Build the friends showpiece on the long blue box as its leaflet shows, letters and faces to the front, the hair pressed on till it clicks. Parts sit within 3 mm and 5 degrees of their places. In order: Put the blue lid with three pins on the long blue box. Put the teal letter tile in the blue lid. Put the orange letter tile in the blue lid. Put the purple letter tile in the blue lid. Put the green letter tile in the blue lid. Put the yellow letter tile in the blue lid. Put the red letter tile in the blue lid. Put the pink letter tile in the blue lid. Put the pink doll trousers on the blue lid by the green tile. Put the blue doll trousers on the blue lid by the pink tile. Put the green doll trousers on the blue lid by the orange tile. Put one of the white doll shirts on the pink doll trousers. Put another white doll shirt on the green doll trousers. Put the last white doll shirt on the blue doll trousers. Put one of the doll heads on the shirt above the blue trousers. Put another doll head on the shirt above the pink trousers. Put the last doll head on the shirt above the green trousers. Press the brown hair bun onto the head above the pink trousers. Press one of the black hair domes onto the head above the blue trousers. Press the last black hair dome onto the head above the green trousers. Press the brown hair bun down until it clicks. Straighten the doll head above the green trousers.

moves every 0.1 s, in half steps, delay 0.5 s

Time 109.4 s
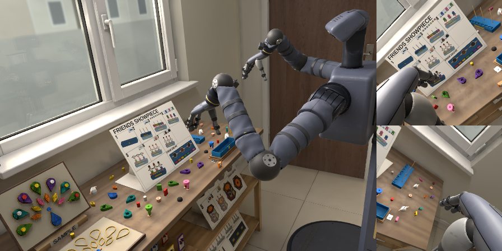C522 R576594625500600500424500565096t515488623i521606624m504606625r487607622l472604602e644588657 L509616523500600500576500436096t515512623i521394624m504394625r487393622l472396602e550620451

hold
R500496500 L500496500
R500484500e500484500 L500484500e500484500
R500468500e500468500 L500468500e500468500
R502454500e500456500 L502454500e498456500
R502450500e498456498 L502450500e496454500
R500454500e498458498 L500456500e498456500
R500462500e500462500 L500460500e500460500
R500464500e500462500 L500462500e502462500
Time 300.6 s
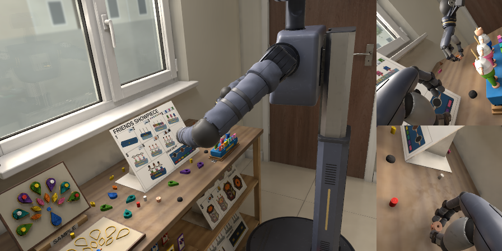C522 R520668646500600500405500470012t515534623i523561625m506561625r490541557l478541552e613589678 L494658584504588547491547412037t514479625i524427626m506427625r490460566l478461559e509598470

R517436407498480502500
R523440407498482502500
R527448409498484502500
R526468421498486502500
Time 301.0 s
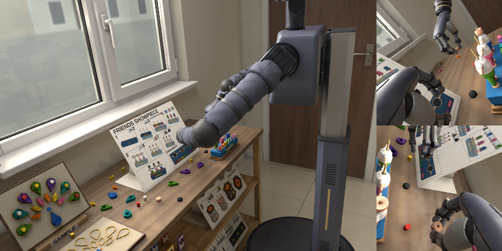C522 R521654630499600500409499459012t515534623i523561625m506561625r490543556l478542551e611586679 L494658584504588547491547412037t514479625i524427626m506427625r490460566l478461559e509598470

R522490437498490502500
R512516465
R505530486
R502524498
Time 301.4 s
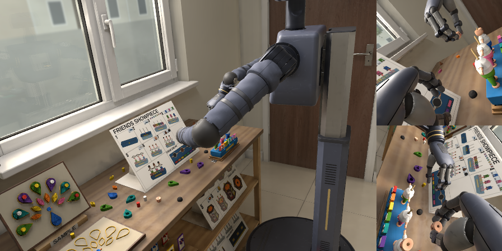C522 R526640610497600499415497447012t515534623i523561625m506561625r490543556l478542551e606585679 L494658584504588547491547412037t514479625i524427626m506427625r490460566l478461559e509598470

hold
hold
hold
R500502500502496500500
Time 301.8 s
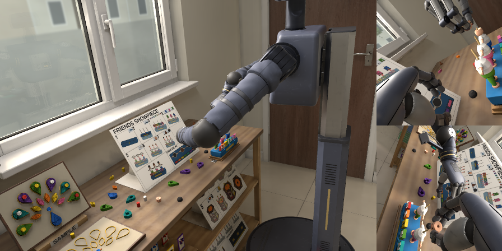C522 R529640599496600498418496443012t515534623i523561625m506561625r490543556l478542551e602588676 L494658584504588547491547412037t514479625i524427626m506427625r490460566l478461559e509598470

R500504500502494500500
R498504498502494500500e492492502
R498508498502494500500
R500516500
R502524500500498500500
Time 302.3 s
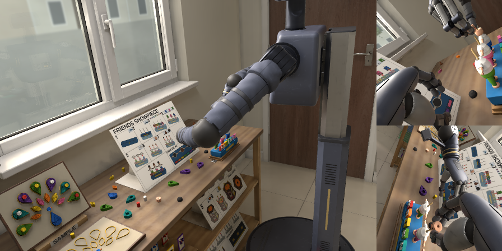C522 R530642599496600498418496442012t515534623i523561625m506561625r490543556l478542551e603590676 L494658584504588547491547412037t514479625i524427626m506427625r490460566l478461559e509598470

R500528500
R500528500
R500520500
hold
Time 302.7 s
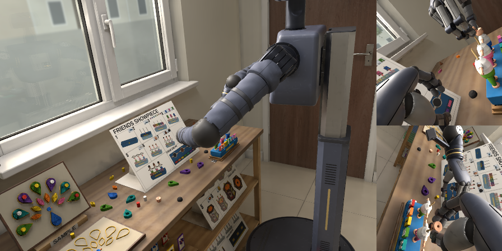C522 R529643599496600500421497438012t515534623i523561625m506561625r490543556l478542551e601589676 L494658584504588547491547412037t514479625i524427626m506427625r490460566l478461559e509598470

hold
Rt501508498i500496499m500496499
Rt500503500i500499500m500499500
Rt500499500i500501500m500501500
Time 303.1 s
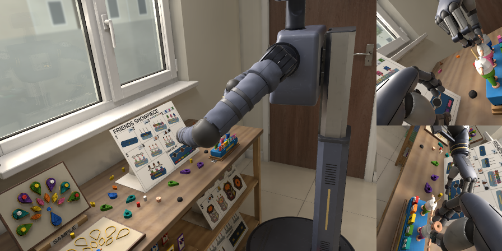C522 R530649599496600500421497438012t515534623i523561625m506561625r490543556l478542551e602591675 L494658584504588547491547412037t514479625i524427626m506427625r490460566l478461559e509598470

Rt500498500i499502500m500502500
Rt500497500i500504500m500504500
Rt500496500i500504500m500505500
Rt500494500i500506500m500506500r500498504l500499504
Rt500494500i500503500r500499504l500499503
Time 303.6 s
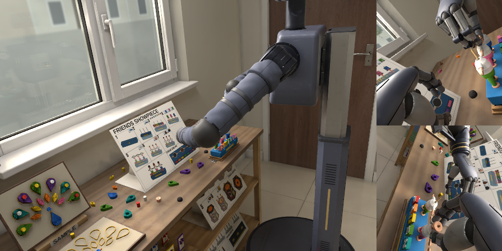C522 R529649599496600500421497438013t515534624i524562625m506561625r490543556l478542551e602592675 L494658584504588547491547412037t514479625i524427626m506427625r490460566l478461559e509598470

Ri500502500r500498507l501498506
Rl500499503
R500494500r500500504l500500503
R500476500r500500502l500500502
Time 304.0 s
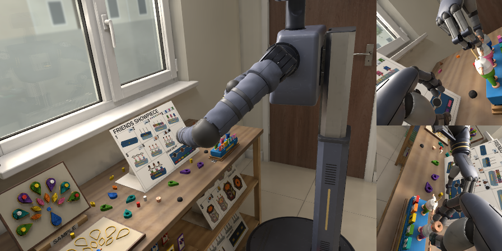C522 R529650599496600500421497438021t515530624i524566625m506566625r490543556l478542551e602592675 L494658584504588547491547412037t514479625i524427626m506427625r490460566l478461559e509598470

R500456500500504500500r500500502
R496452496500516496500
R495460490500532492500r500500502l501500501
R491474483500550492500
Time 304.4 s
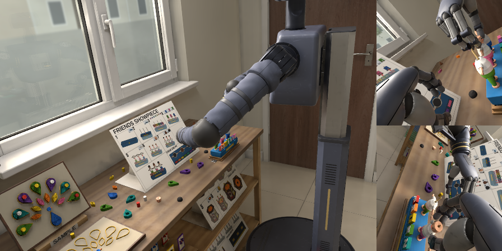C522 R529650599496600500421497438029t515525624i523569625m506569625r490541563l478540557e602592675 L494658584504588547491547412037t514479625i524427626m506427625r490460566l478461559e509598470

R489484479500562496500
R485488475502568498500e449544453
R482490471502570500500l500499501e437546440
R478494465502570500500e430550428
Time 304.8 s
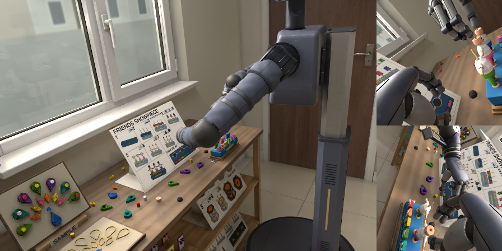C522 R529641598498600500417498445029t515525624i523569625m506569625r490541565l478540558e601590675 L494658584504588547491547412037t514479625i524427626m506427625r490460566l478461559e509598470

R474498463500568500500e430548418
R476502467500554502500
R481504473502538502500
R491504485502520500500
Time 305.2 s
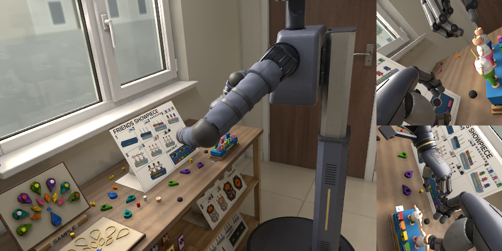C522 R527638594501600500401501487029t515525624i524569625m506569625r490541566l479540559e593597668 L494658584504588547491547412037t514479625i524427626m506427625r490460566l478461559e509598470

hold
R500500500
hold
R500502500t500495500i500505500m500504500
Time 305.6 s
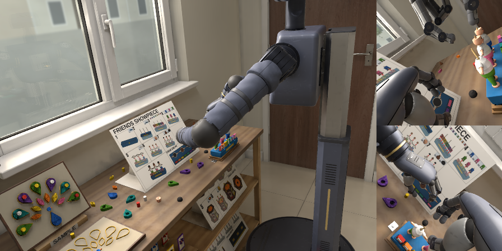C522 R522637587500600499405500531029t515525624i524569625m506569625r490541566l478539560e580606653 L494658583504588547491547412037t514479625i524427626m506427625r490460566l478461559e509598470

R500518500
R502536500
R502548500
R500552500
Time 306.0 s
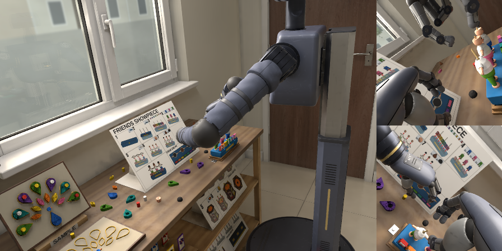C522 R521637586500600500407500536029t515525624i524569625m506569625r490541566l478539560e578608648 L494658584504588547491547412037t514479625i524427626m506427625r490460566l478461559e509598470

R500554500e516512499
R500550500e514510501
R502540500e510508499
R502528500
